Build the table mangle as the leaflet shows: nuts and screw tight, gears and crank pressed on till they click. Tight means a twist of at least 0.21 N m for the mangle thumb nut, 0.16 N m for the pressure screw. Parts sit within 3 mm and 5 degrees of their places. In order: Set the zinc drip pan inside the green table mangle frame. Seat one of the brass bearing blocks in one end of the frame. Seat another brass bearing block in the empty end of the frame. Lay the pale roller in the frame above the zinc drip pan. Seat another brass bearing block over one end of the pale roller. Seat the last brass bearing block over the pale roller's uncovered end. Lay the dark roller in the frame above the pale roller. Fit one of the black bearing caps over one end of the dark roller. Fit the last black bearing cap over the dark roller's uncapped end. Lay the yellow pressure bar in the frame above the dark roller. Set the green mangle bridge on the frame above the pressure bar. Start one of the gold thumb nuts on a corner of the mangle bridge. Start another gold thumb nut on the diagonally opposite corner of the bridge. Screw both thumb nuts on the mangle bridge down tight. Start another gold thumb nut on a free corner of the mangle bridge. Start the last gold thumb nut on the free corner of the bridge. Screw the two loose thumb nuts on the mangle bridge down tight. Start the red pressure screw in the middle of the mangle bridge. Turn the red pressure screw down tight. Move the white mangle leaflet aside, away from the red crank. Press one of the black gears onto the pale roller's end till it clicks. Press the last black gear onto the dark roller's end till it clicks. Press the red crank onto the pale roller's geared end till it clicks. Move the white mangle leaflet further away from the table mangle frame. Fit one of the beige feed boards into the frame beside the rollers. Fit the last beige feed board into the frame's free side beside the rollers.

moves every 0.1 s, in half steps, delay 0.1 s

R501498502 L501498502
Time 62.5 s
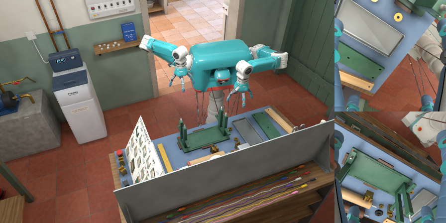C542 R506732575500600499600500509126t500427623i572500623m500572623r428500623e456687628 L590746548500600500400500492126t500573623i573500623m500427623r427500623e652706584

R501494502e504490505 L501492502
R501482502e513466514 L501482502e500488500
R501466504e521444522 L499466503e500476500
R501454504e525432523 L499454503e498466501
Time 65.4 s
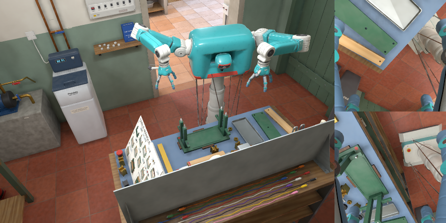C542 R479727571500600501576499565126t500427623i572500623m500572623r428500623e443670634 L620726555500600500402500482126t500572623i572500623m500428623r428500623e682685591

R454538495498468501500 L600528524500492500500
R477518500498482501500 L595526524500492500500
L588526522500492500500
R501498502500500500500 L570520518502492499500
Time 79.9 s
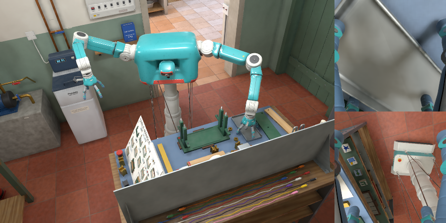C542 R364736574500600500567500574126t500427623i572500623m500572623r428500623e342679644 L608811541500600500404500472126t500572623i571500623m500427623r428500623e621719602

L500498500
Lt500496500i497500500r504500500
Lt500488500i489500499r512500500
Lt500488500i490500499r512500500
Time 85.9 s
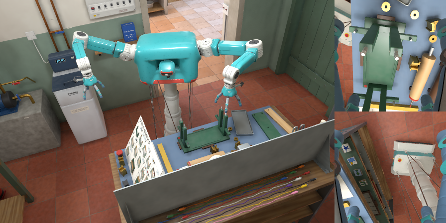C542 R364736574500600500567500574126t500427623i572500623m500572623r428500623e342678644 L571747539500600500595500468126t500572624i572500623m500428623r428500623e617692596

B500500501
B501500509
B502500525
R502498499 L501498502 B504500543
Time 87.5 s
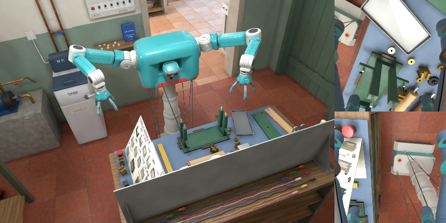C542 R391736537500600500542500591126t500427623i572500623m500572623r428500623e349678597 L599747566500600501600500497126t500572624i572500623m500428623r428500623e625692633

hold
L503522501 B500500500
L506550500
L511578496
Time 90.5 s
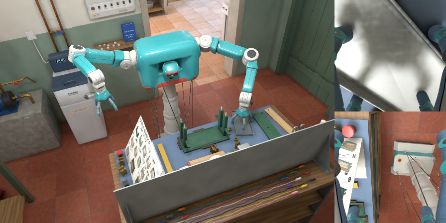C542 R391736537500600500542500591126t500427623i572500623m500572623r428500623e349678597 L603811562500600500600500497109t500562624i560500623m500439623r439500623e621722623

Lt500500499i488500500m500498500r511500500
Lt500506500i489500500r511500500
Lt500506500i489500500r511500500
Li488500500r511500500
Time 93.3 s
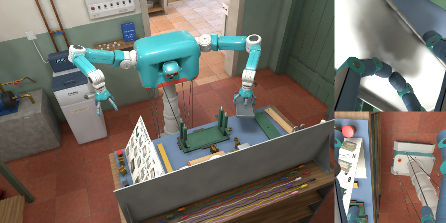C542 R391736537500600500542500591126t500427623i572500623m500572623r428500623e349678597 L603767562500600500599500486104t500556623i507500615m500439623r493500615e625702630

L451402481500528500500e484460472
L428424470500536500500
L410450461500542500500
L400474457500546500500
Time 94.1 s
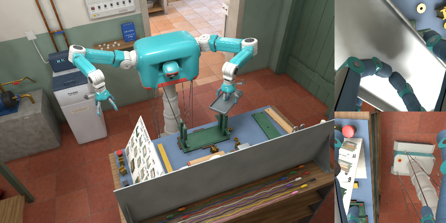C542 R391736537500600500542500591126t500427623i572500623m500572623r428500623e349678597 L569747547500600500576500435104t500556623i507500615m500439623r493500615e613695608

L396498456500546500500
L396500458498546501500
L401508458498544501500
L410518461498540501500
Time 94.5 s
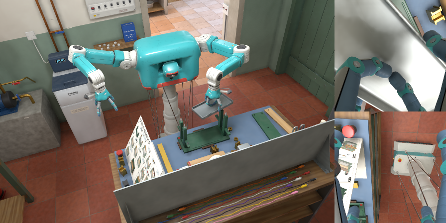C542 R391736537500600500542500591126t500427623i572500623m500572623r428500623e349678597 L546747537500600500549500413104t500556623i507500615m500439623r493500615e597697593

L438528475500528500500
L468532488500516500500
L490520497498508501500
hold
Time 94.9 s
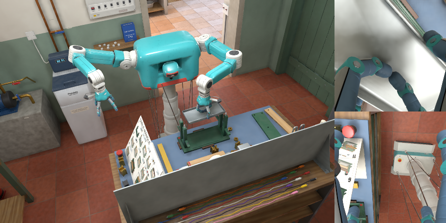C542 R391736537500600500542500591126t500427623i572500623m500572623r428500623e349678597 L535754532500600500532500405104t500556623i507500615m500439623r493500615e585700585

L499496503
L499496503
L501502502
L502524499
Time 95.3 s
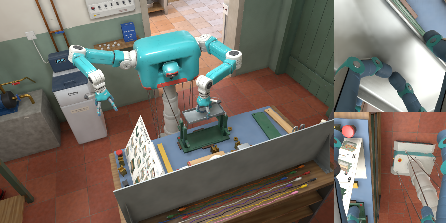C542 R391736537500600500542500591126t500427623i572500623m500572623r428500623e349678597 L534754532500600499531499405104t500556623i507500615m500439623r493500615e585701585

L501552497
L501576497
L500590500
L501598502
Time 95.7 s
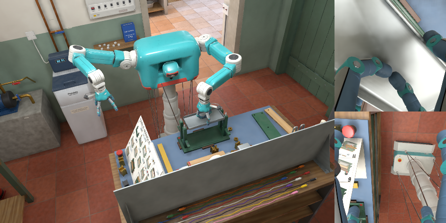C542 R391736537500600500542500591126t500427623i572500623m500572623r428500623e349678597 L535768531500600499531499405104t500556623i507500615m500439623r493500615e585707584

L501598502
L499598503
L499596503500500500500
L499582503
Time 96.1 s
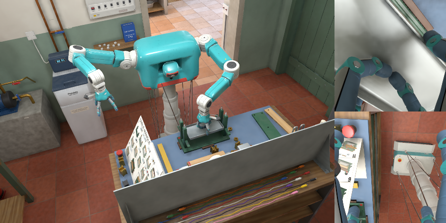C542 R391736537500600500542500591126t500427623i572500623m500572623r428500623e349678597 L535790531500600500531500405104t500556623i507500615m500439623r493500615e583719584

L501566502
L500550500
L498538501
L501518502
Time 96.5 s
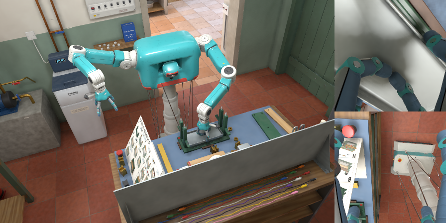C542 R391736537500600500542500591126t500427623i572500623m500572623r428500623e349678597 L535804531500600500531500405104t500556623i507500615m500439623r493500615e579728585

L501502502
L501496502500500500500
hold
hold
L496494499
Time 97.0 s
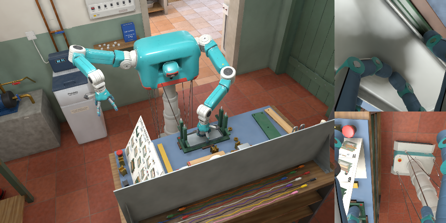C542 R391736537500600500542500591126t500427623i572500623m500572623r428500623e349678597 L535806531500600500531500405104t500556623i507500615m500439623r493500615e578729585

L494494500
L492496501
L494496500
L495496498
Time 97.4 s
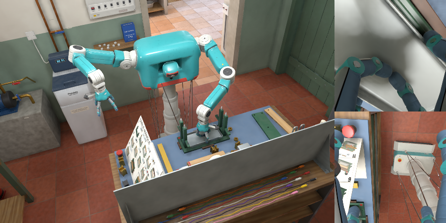C542 R391736537500600500542500591126t500427623i572500623m500572623r428500623e349678597 L534806531500600500531500405104t500556623i507500615m500439623r493500615e577729585

L493496498
L494496500
L499496503
hold
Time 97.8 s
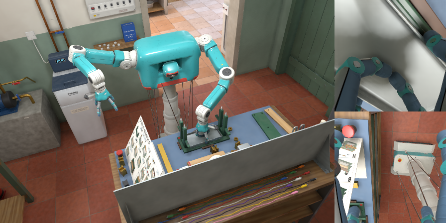C542 R391736537500600500542500591126t500427623i572500623m500572623r428500623e349678597 L533806530500600500531500405104t500556623i507500615m500439623r493500615e576729584

hold
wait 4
L503494501
L506494504
L508496504500502500500
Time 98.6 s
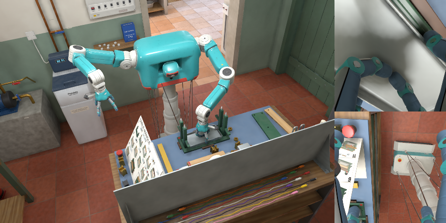C542 R391736537500600500542500591126t500427623i572500623m500572623r428500623e349678597 L533806530500600500531500405104t500556623i507500615m500439623r493500615e577729585

L508498504
L508500504
L503502503
L501504502
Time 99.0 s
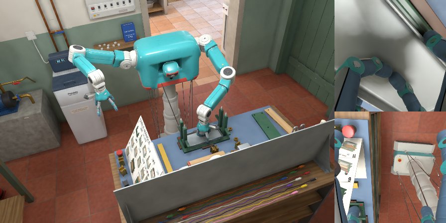C542 R391736537500600500542500591126t500427623i572500623m500572623r428500623e349678597 L535806531500600500530500405104t500556623i507500615m500439623r493500615e578729585

L498504501
L501496502
hold
hold
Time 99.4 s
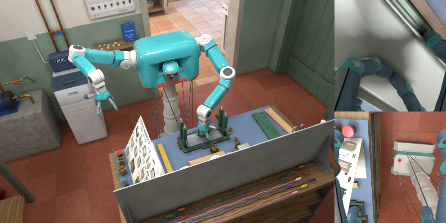C542 R391736537500600500542500591126t500427623i572500623m500572623r428500623e349678597 L535807531500600499530499405104t500556623i507500615m500438623r493500615e578730585

hold
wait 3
L499500503
L499502503
hold
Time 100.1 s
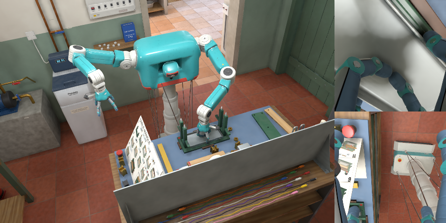C542 R391736537500600500542500591126t500427623i572500623m500572623r428500623e349678597 L535807531500600499530499405104t500556623i507500615m500438623r493500615e578730585

hold
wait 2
L501496502503498501500
L499494503504498501500
L499494504
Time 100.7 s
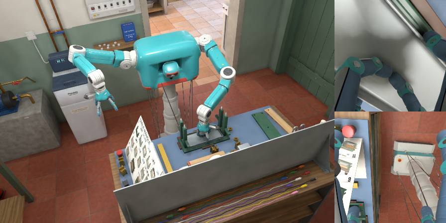C542 R391736537500600500542500591126t500427623i572500623m500572623r428500623e349678597 L535807531500600499530499405104t500556623i507500615m500438623r493500615e578730585

L498496505
L499500504
L499502503
L500502500
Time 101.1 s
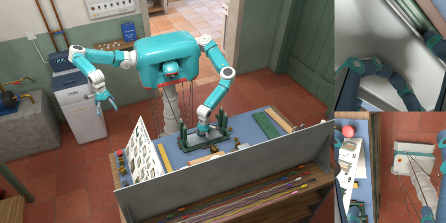C542 R391736537500600500542500591126t500427623i572500623m500572623r428500623e349678597 L535807532500600501531501405104t500556623i507500615m500438623r493500615e578730585

L501502502
L501504502
L501504502
L501496502
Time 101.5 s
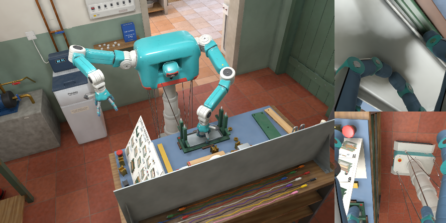C542 R391736537500600500542500591126t500427623i572500623m500572623r428500623e349678597 L535808531500600501531501405104t500556623i507500615m500438623r493500615e577730585

hold
hold
hold
hold
hold
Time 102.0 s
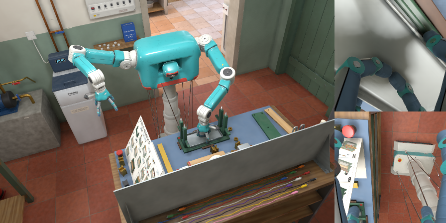C542 R391736537500600500542500591126t500427623i572500623m500572623r428500623e349678597 L535808532500600501531501405104t500556623i507500615m500438623r493500615e578730585

L499500503
L499502503
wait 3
L501502502t500482500i504500503m500531499r496500503
Lt500491503i521500511m500521503r480500510
Lt500504503i555500511m500505504r445500511
Lt500514501i572500500m500496502r429500500
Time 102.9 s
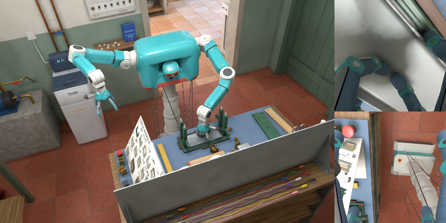C542 R391736537500600500542500591126t500427623i572500623m500572623r428500623e349678597 L535808532500600501531501405105t500556623i511500618m500438623r488500618e577730585

Li571500487m500490500r430500487
Li554500482r451500482
Lt500506498i528500483m500493498
Lt500504499i510500492m500497499r491500492
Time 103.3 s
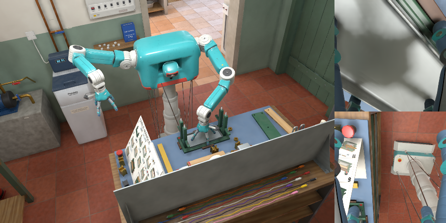C542 R391736537500600500542500591126t500427623i572500623m500572623r428500623e349678597 L535808532500600501531501405126t500570624i585500617m500430624r414500617e577731585

Li506500495r495500496
hold
L500484500t500499500
L500458500
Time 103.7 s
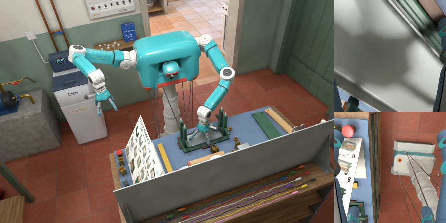C542 R391736537500600500542500591126t500427623i572500623m500572623r428500623e349678597 L535808532500600501531501405126t500574623i595500610m500427623r404500609e577731585

L498426501
L499400503
L501384502
L501378504500502500500
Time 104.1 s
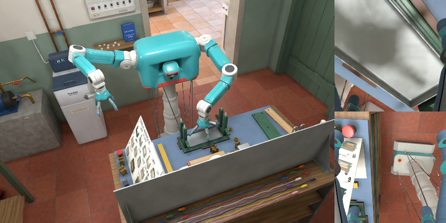C542 R391736537500600500542500591126t500427623i572500623m500572623r428500623e349678597 L535795532500600501531501405126t500573623i596500608m500427623r404500609e581723585

L510380509500512500500t500491500m500509500
L523382517500524500500t500488500m500512500
L537388527500534500500t500489500m500512500
L546394535500544500500t500492500m500511500
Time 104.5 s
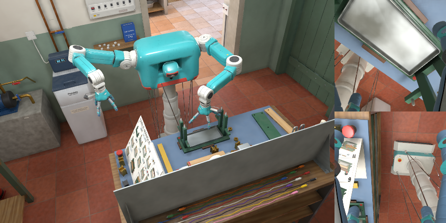C542 R390736537500600500542500591126t500427623i572500623m500572623r428500623e349678597 L537769533500600500522500402118t500565624i597500608m500434624r404500609e587709586

L558406543500554500500t500493500m500511500
L571420551500564500500m500511500
L582436558500574500500t500495500m500511500
L590448564500580500500t500494500m500511500
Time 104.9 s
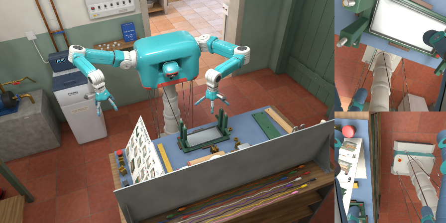C542 R390736537500600500542500591126t500427623i572500623m500572623r428500623e349678597 L550749542500600500483500401095t500555624i597500608m500447623r404500609e600698595

L591460566502582499500t500493500m500512500
L588468565501580497500t500492500m500512500
L577474556499570498500t500492500m500512500
L559480543500554500500t500492500m500511500
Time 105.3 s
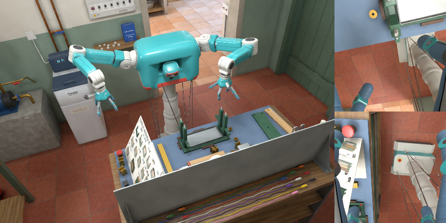C542 R391736537500600500542500591126t500427623i572500623m500572623r428500623e349678597 L569740556500600500431500428075t500548624i597500608m500460623r404500609e615694612

L537486527502534499500t500491500m500506500
L515492512502516499500t500488500m500504500
Lt500493500
Lt500496499i499500501m500509498
